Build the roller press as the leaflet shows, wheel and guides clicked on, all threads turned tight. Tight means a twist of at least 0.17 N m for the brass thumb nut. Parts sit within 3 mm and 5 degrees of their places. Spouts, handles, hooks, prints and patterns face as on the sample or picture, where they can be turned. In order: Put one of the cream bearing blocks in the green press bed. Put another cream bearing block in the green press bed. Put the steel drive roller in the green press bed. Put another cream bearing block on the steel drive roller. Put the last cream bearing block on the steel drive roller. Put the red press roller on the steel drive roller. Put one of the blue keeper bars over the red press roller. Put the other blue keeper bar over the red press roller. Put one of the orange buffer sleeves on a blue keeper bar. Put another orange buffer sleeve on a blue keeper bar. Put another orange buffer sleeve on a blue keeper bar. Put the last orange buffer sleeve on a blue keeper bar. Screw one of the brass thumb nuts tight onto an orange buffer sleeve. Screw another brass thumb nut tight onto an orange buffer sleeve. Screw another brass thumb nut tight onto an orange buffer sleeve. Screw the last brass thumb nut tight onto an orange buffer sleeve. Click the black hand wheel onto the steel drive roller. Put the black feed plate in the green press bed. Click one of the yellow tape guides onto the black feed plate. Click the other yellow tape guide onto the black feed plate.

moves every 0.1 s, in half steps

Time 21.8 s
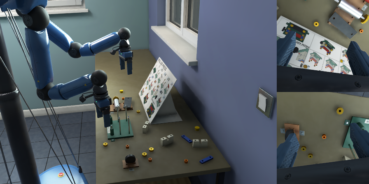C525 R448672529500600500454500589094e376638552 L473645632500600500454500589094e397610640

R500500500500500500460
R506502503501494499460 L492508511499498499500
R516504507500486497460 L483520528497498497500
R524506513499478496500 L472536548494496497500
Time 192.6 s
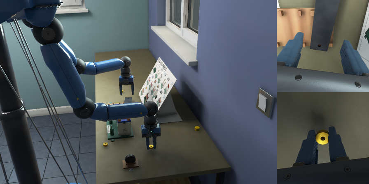C525 R506713531501600501400501493023e431640507 L471696658500600500600500496069e401629619

R451440539499498501500
R440440550499496501500
R433442557501496501500
R430444557501496501500
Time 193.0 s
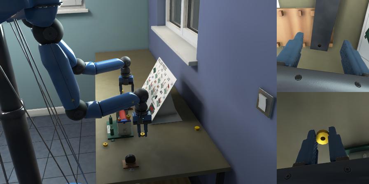C525 R494700542501600500400501491023e422642506 L471696658500600500600500496069e401629619

R430446557500496503500
R430444557501496501500
R430444557500496500500
R430444557499496501500
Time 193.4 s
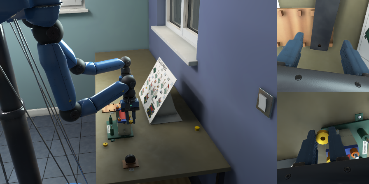C525 R479687554501600500401501488023e416643506 L471696658500600500600500496069e401629619

R431448558500496503500
R437470553501496501500
R447496543
R469520526
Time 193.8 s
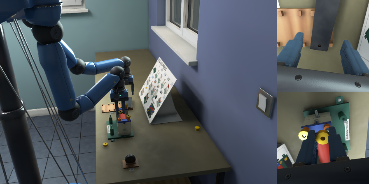C525 R465681565501600500401501485023e415643507 L471696658500600500600500496069e401629619

R490534510
R500524500
hold
hold
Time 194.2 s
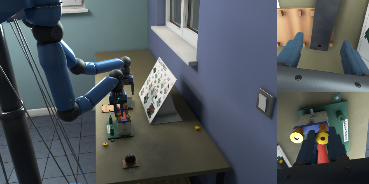C525 R464685567500600500401500485023e414643506 L471696658500600500600500496069e401629619

hold
hold
R500502500
R500506500
R499508499
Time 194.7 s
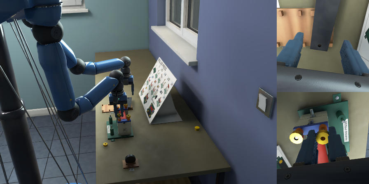C525 R464686567500600500401500485023e414643506 L471696658500600500600500496069e401629619

R499508499
R500508500
R500508500
R500508500
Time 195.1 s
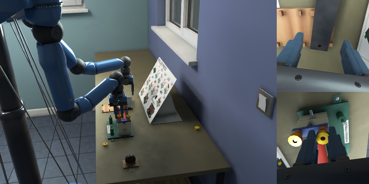C525 R464688566500600500401500485023e414643506 L471696658500600500600500496069e401629619

R500508500
R500500500
hold
hold
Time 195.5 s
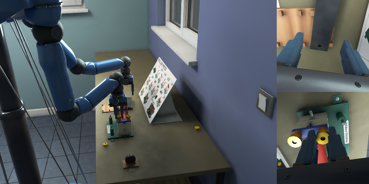C525 R464688566500600500401500485023e414643506 L471696658500600500600500496069e401629619

hold
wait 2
R501500501500506500500
R501500501500536500500
R501500501500568500500
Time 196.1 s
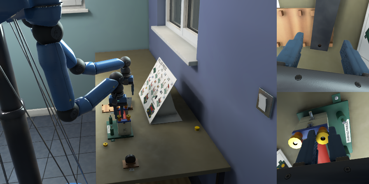C525 R464688566500600500400500497023e414643506 L471696658500600500600500496069e401629619

R501500501500584500500
R501500501500588500500
R501500501500586500500
R501500501500580500510
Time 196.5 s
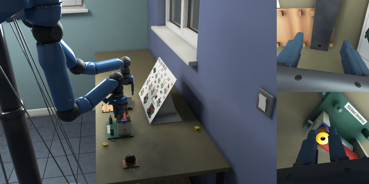C525 R464689566500600500414500551023e414643506 L471696658500600500600500496069e401629619

R501500501500550500504
R501500501500512500500
R501500501500462500500
R500500500500420500500
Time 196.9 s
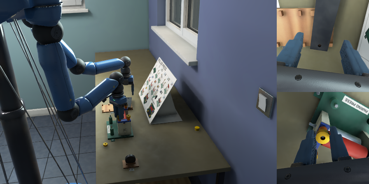C525 R464689567500600500424500565027e414643506 L471696658500600500600500496069e401629619

R500498500500404500500
R499498499500410500500
R500500500500444500500
R499500499500480500500
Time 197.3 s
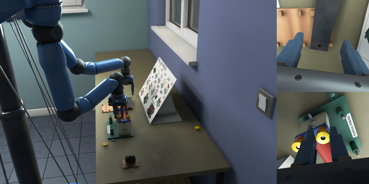C525 R464689567500600500401500510027e414643506 L471696658500600500600500496069e401629619

R496500484
R494500472
R501500479
R508498494
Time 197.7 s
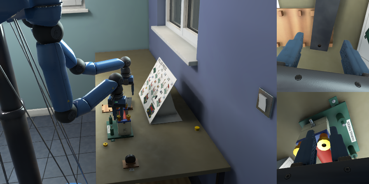C525 R464689563500600500400500509027e412643503 L471696658500600500600500496069e401629619

R509500514
R506500531
R506500540
R506500537
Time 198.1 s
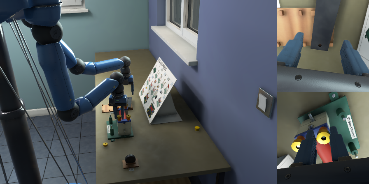C525 R464689567500600500400500508027e415643507 L471696658500600501600500496069e401629619

R499500524
R493498507
R493498487
R496500470
